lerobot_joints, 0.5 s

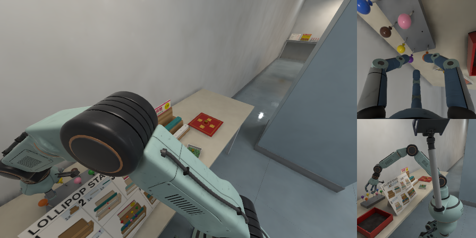R joints -32 27 87 -10 32 -83, 545 340 159, 38 22 -90, -52 86 -1, 37, tips 0 -26 146, 23 13 147, -23 13 146. Torso joints 232. Base. Camera 32 146 670, 52 -58 -63, -75 -67 0
{"j1.pos": -32.0, "j2.pos": 27.3, "j3.pos": 86.7, "j4.pos": -10.1, "j5.pos": 32.0, "j6.pos": -83.3, "grip.pos": 26, "thumb_x.pos": 0.0, "thumb_y.pos": -26.0, "thumb_z.pos": 146.1, "index_x.pos": 23.4, "index_y.pos": 13.0, "index_z.pos": 146.6, "middle_x.pos": -23.4, "middle_y.pos": 13.4, "middle_z.pos": 146.3, "t1.pos": 231.6, "forward.pos": 0.0, "left.pos": 0.0, "turn_left.pos": 0.0}

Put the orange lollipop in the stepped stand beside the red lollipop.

{"j1.pos": -35.0, "j2.pos": 31.0, "j3.pos": 84.9, "j4.pos": -10.7, "j5.pos": 30.1, "j6.pos": -82.4, "grip.pos": 26, "thumb_x.pos": 0.0, "thumb_y.pos": -25.9, "thumb_z.pos": 146.1, "index_x.pos": 23.0, "index_y.pos": 13.0, "index_z.pos": 146.5, "middle_x.pos": -23.1, "middle_y.pos": 12.8, "middle_z.pos": 146.3, "t1.pos": 231.6, "forward.pos": 0.0, "left.pos": 0.0, "turn_left.pos": 0.0}
